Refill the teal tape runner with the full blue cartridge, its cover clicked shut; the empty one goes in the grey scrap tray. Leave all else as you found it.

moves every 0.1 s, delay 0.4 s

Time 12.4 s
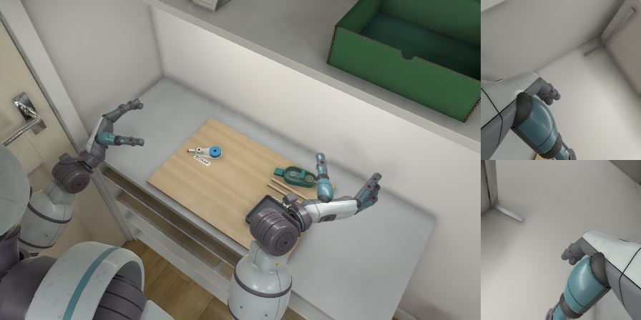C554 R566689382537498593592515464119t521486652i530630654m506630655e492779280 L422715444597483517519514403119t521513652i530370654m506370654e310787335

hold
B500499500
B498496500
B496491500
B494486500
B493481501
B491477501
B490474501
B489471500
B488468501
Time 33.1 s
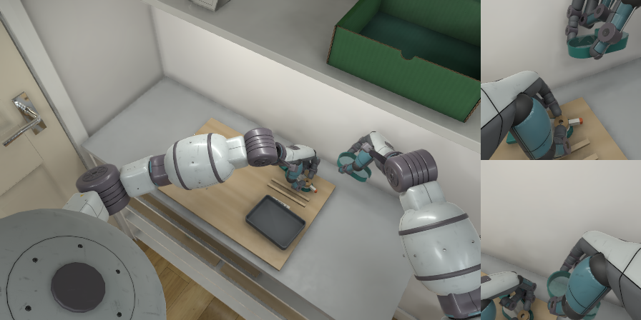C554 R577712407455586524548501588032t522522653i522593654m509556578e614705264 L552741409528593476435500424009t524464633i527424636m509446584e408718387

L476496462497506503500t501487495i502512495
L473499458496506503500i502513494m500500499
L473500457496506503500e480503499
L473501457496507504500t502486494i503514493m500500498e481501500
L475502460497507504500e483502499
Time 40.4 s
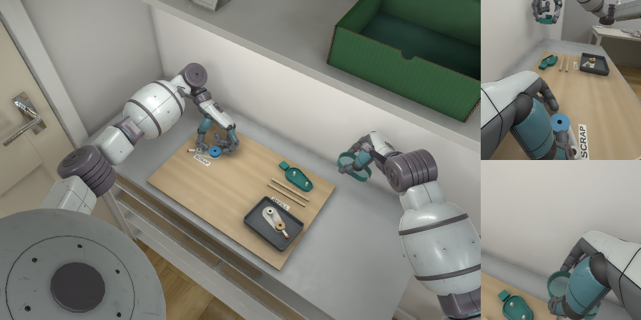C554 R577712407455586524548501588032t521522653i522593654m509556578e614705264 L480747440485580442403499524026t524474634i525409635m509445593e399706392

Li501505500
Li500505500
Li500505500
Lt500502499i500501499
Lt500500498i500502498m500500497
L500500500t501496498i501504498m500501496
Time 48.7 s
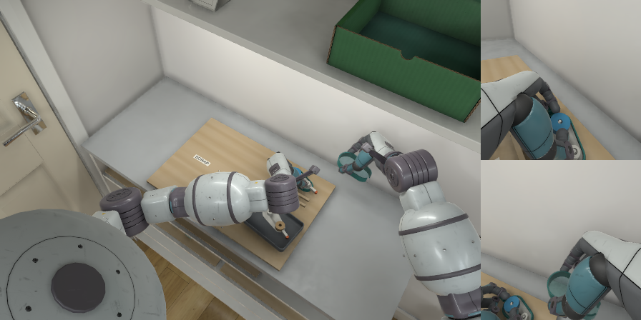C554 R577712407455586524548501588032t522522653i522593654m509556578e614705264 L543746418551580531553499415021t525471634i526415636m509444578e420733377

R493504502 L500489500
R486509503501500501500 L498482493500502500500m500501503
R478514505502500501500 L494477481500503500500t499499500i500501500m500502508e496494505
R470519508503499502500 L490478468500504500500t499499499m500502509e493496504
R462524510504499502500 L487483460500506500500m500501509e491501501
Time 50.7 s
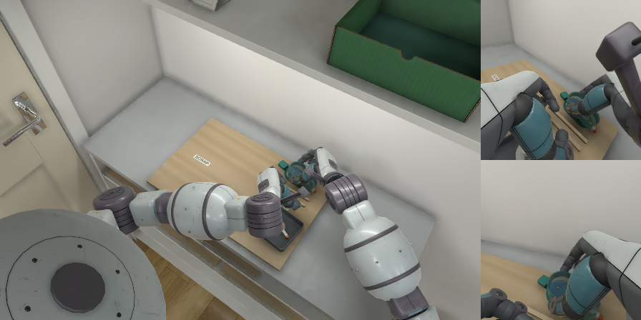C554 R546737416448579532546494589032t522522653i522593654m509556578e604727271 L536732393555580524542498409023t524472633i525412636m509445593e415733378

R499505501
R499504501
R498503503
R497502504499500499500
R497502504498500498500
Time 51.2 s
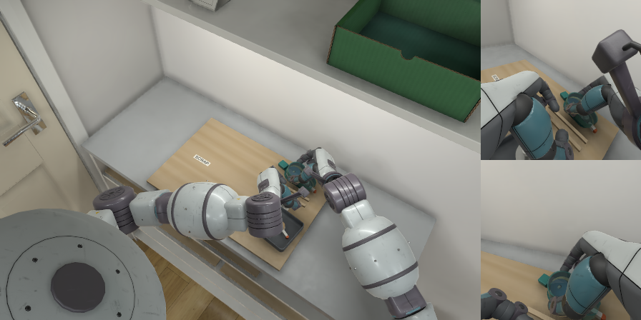C554 R545739417447579532546495589032t522522653i522593654m509556578e603728272 L536732393555580524542498409023t524472633i525412636m509445593e415733378

R497502504497500497500
R497503503496500496500
R498504502495500495500
R498504502495500495500
R499504501496500496500
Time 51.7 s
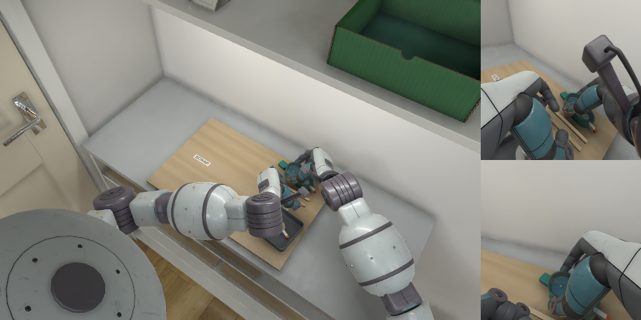C554 R544740418449581530546496589032t522522653i522593654m509556578e602729275 L536732393555580524542498409023t524472633i525412636m509445593e415733378

R499506500497500498500
R500505500
R500507500 L500500500
R500509500
R500511500
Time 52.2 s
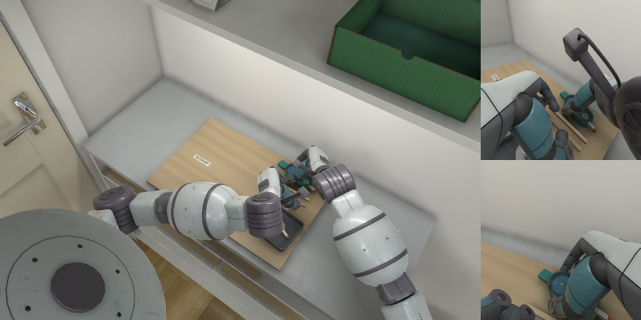C554 R543742419455586523546500589032t522522653i522593654m509556578e601728280 L536732393555580524542498409023t524472633i525412636m509445593e415733378

R500513500
R500513500
R500501501
hold
hold
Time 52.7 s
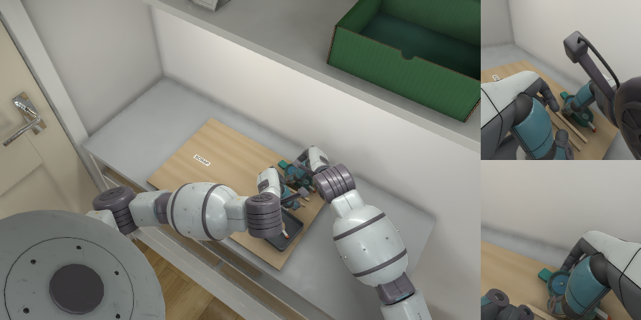C554 R543743419454586524545500589032t524522653i522593654m509556578e601729280 L535732393555580524542498409023t524472633i525412636m509445593e415733378

hold
hold
R500503500500500500500
hold
R500504500
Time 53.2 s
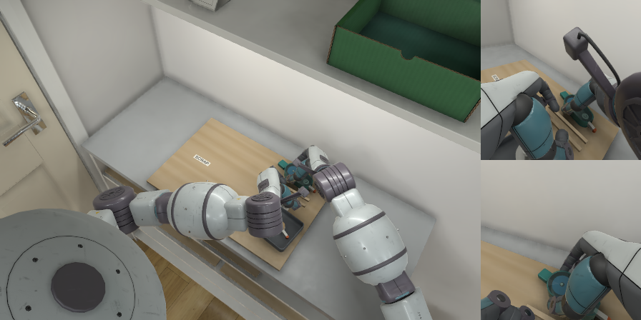C554 R543742419455586523546500589032t523522653i522593654m509556578e601729281 L536732393555580524542498409023t524472633i525412636m509445593e415733378

R500505500
R500507500
R500509500
R500511500
R500513501
R500515501
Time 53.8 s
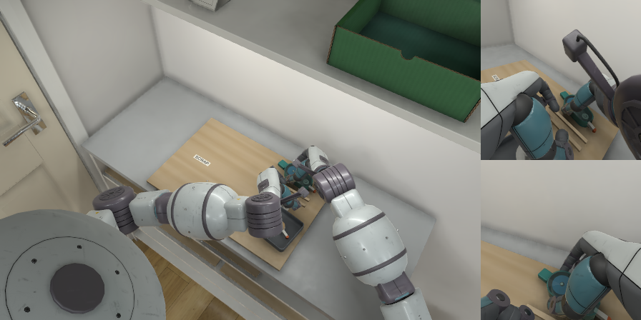C554 R543743419455586524546500589032t523522653i522593654m509556578e601729280 L535732393555580524542498409023t524472633i525412636m509445593e415733378

R499516500
R499518500
R499520501
hold
hold
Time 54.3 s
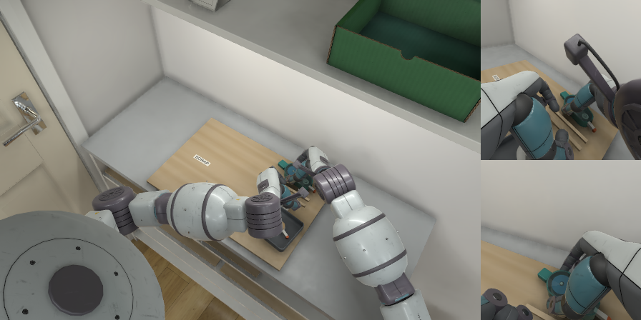C554 R543743419455586524545499589032t525522653i522593654m509556578e601729280 L535732392555580524542498409023t524472633i525412636m509445593e415733378

R499517501
R499509501
R499500501
R499497501
R500496500
hold
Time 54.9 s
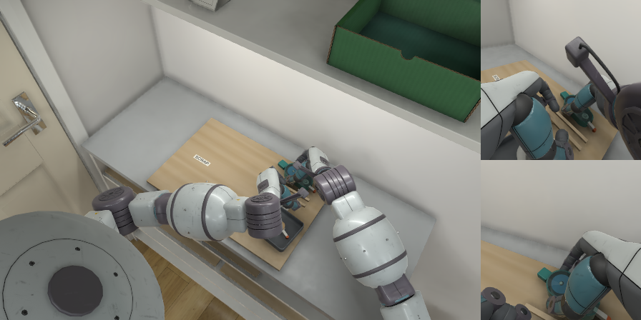C554 R543743419454586524545499589032t525522653i522593654m509556578e601729280 L535732392555580524542498409023t524472633i525412636m509445593e415733378

hold
hold
hold
Rt502531493
hold
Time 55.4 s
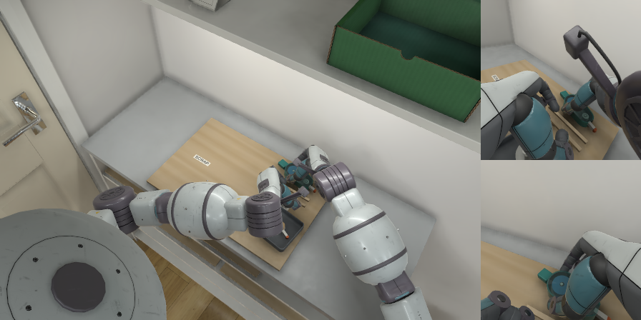C554 R543742419455586523546500589032t523521653i522592654m509556578e601729281 L536732393555580524542498409023t524472633i525412636m509445593e415733378

R500499500
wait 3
R500502499t501516498i502484498
R500503499t500501500i500499500
R500503500t500499500i500501500
hold
Rt500500499
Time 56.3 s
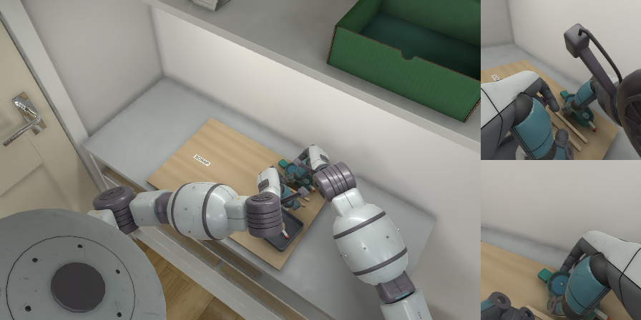C554 R543742419455586523546500589032t523521653i522593654m509556578e601729281 L536732393555580524542498409023t524472633i525412636m509445593e415733378

Rt500499500i500501500
R500499500t500496500i500504500m500500501
R500498500t499494500i500507500m500499506
R500494500t499496500m500500507
R501489499t499499500i500502500m500500507
R505479498m500500507
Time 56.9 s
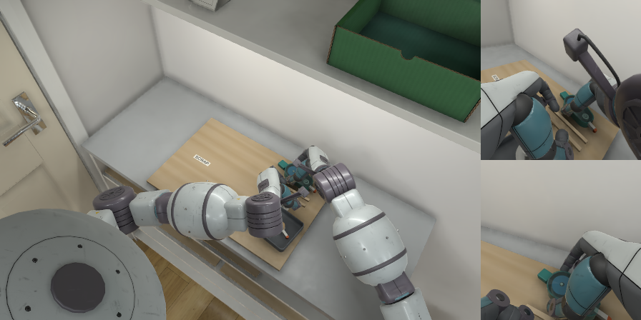C554 R543742419455586523546500589039t523517653i521597654m509556579e601729280 L536732393555580524542498409023t524472633i525412636m509445593e415733378

R509473496m500499506e508484500
R517473491m500499505
R523478488
R524483488
R520487490m500500501
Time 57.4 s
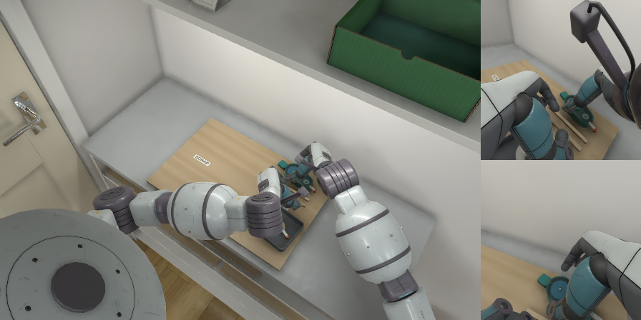C554 R545734418455586523546500589043t522514653i521601655m509555590e603725281 L536732393555580524542498409023t524472633i525412636m509445593e415733378

R514492493
R509495496
hold
hold
R500500500
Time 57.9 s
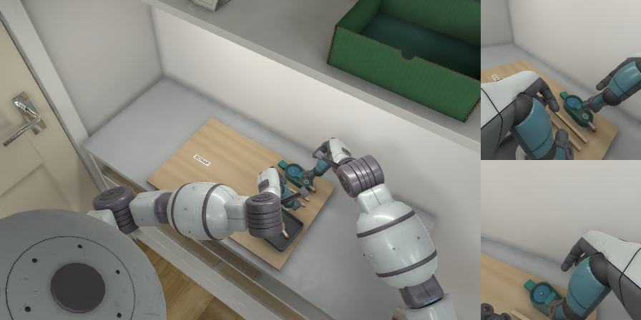C554 R556726412455586523546500589042t521514653i521601655m508554593e608718274 L536732393555580524542498409023t524472633i525412636m509445593e415733378

hold
hold
hold
hold
hold
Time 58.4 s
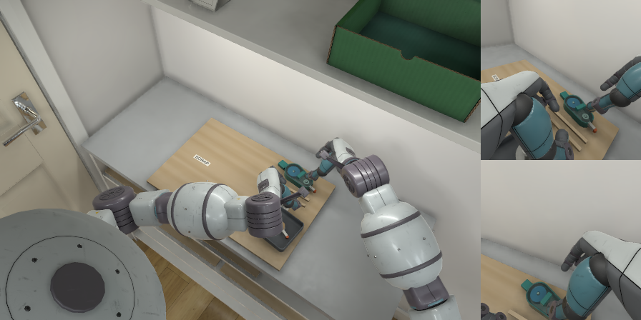C554 R557725412455586523546500589042t522514653i521601655m508554593e608717273 L536732393555580524542498409023t524472633i525412636m509445593e415733378

hold
hold
hold
hold
hold
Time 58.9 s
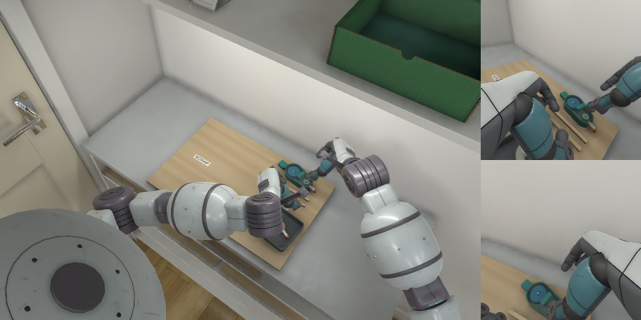C554 R557725412455586523546500589042t522514653i521601655m508554593e608717273 L536732393555580524542498409023t524472633i525412636m509445593e415733378

done
